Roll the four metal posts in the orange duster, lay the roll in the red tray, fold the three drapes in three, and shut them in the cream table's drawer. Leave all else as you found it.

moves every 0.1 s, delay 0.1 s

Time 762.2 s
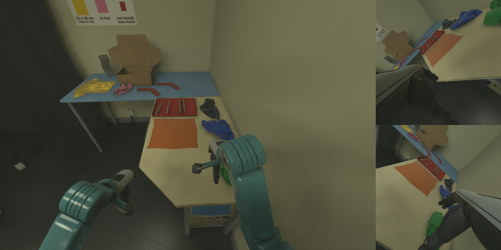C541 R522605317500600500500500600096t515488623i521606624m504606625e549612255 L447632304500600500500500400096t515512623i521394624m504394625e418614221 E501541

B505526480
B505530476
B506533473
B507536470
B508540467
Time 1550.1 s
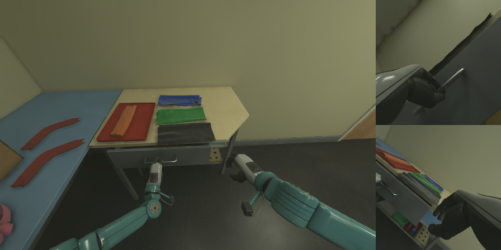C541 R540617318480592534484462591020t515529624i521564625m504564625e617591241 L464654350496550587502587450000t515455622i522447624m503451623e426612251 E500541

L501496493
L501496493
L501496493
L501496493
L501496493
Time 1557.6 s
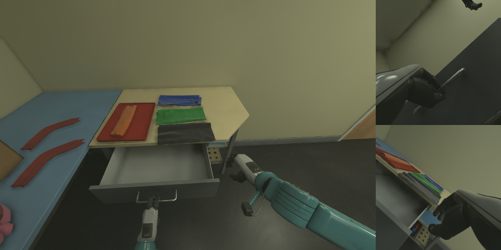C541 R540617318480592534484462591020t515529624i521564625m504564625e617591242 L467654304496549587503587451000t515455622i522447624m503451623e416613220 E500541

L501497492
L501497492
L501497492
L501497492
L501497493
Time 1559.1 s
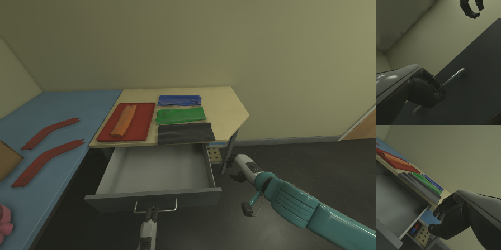C541 R540617318480592534484462591020t515529624i521564625m504564625e617591242 L468654295496549587503587451000t515455622i522447624m503451623e415613214 E500541

L501497492
L501497492
L501497492
L501497493
L500497494
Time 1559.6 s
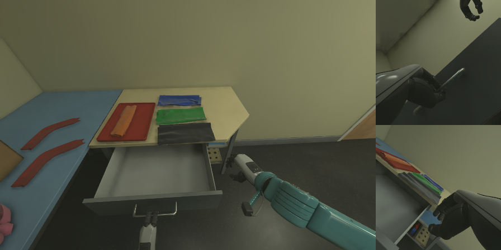C541 R540617318480592534484462591020t515529624i521564625m504564625e617591242 L468654292496549587503587451000t515455622i522447624m503451623e415612213 E500541

L500497495
hold
hold
hold
L500500500
hold
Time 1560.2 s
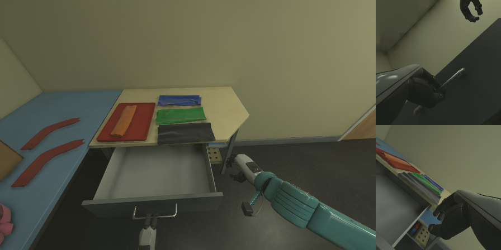C541 R540617318480592534484462591020t515529624i521564625m504564625e617591242 L468654291496549587503587451000t515455622i522448624m504451622e415612212 E500541

L500499499
hold
Lt503482492i498512495m501503498
L500497499t500497499i500502499m500501500
L500496498t500501500i500499500m500499500
Lt500501499i501498500m499498500
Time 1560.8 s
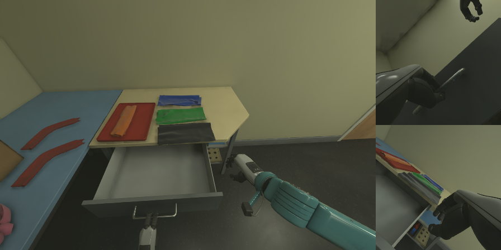C541 R540617318480592534484462591020t515529624i521564625m504564625e617591242 L468654291496549587503587451000t515458623i521446624m504450623e415612212 E500541

L500498499t500500499m500498500
Lt500500499i500498500m500497500
Lt500506500i500492501m500490501
Lt500515501i500486501m500483502
Lt500523501i500483501m500481502
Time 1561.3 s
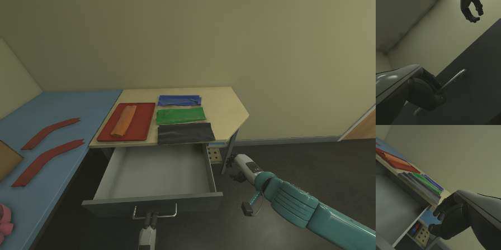C541 R540617318480592534484462591020t515529624i521564625m504564625e617591242 L468653291496549587503587451010t515465623i522439625m503440624e415612212 E500541

Lt500516501i500489500
Lt500507500
Li500498500m501498500
Lm501499500
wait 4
L500499500
hold
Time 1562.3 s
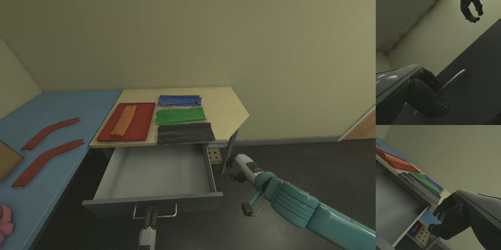C541 R540617318480592534484462591020t515529624i521564625m504564625e617591242 L468654291496549587502587451038t515480624i522427625m504427625e415612212 E500541

hold
hold
L500499500
hold
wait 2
L499499499500501500500
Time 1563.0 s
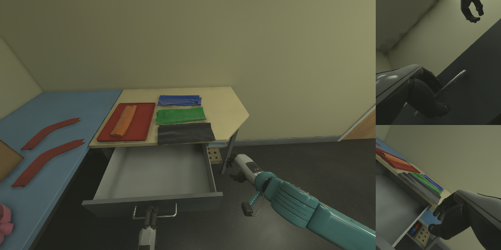C541 R540617318480592534484462591020t515529624i521564625m504564625e617591242 L468653291496549587502587451038t515480624i522427625m504427625e415612212 E500541

L497498497500503500500
L495498495500505500500
L493498494500507500500
L492497493500508500500
L492497493500508500500
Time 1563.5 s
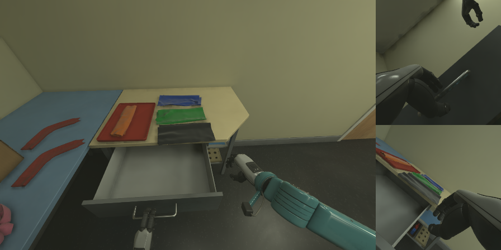C541 R540617318480592534484462591020t515529624i521564625m504564625e617591242 L466652288504549587497587451038t515480624i522427625m504427625e407609212 E500541

L493497493500508500500
L492497493500508501500
L492497493499508500500
L493498494499507500500
L494498495500506500500
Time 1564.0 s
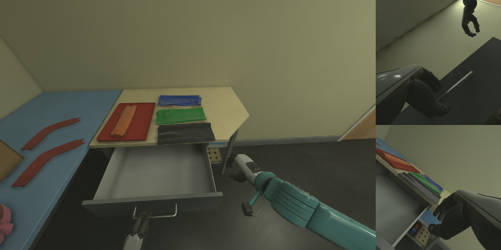C541 R540617318480592534484462591020t515529624i521564625m504564625e617591242 L462650284517550585490586451038t515480624i522427625m504427625e398603213 E500541

L496499497501504500500
hold
hold
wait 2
R500498500e498502498 L500498500
R500492500e492504491 L500492500e504493486
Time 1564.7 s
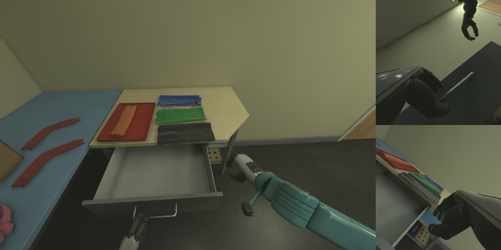C541 R540616318480592534484462591020t515529624i521564625m504564625e616592241 L461650283519549585489587452038t515480624i522427625m504427625e396602213 E500541

R500483500e486502485 L500483500e509486473
R500476499501500500500e483498484 L500476499e511480469
R500474500e483496486 L500474500e512479471
R500477501e483494488 L499477500e513480474
R500481500e484493488 L499481500e515482477
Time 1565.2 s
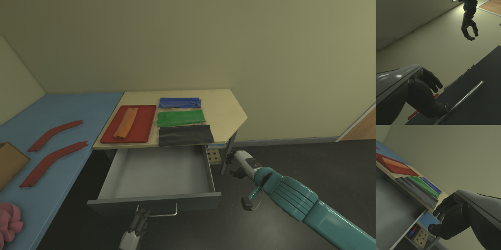C541 R540614321480591535484462591020t515529624i521564625m504564625e608599238 L461648287520550585488587452038t515480624i522427625m504427625e401601202 E500541

R500488500499500500500e483493486 L500487500e518485480
Re486499489 Le516492485
L500500499
L500501500
hold
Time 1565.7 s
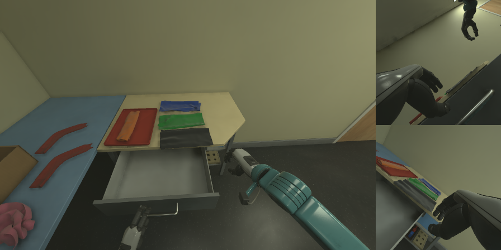C541 R540617324480592534484463591020t515529624i521564625m504564625e603605236 L461651289520550585488587452038t515479624i522427625m504427625e407604199 E500541

hold
Le503500495
Le513500487
Le522500480
R500500499 Le526500479
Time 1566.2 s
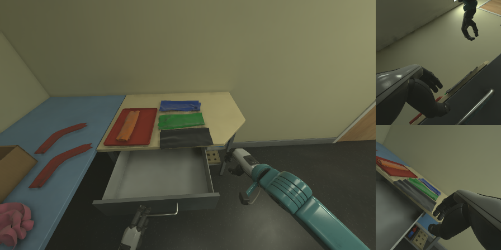C541 R540617324480592534484462591020t515529624i521564625m504564625e603604236 L461650289520549585488587452038t515479624i522427625m504427625e412604194 E500541

Le527501481
Le527500483
Le528500486
Le528499488
Le529500490
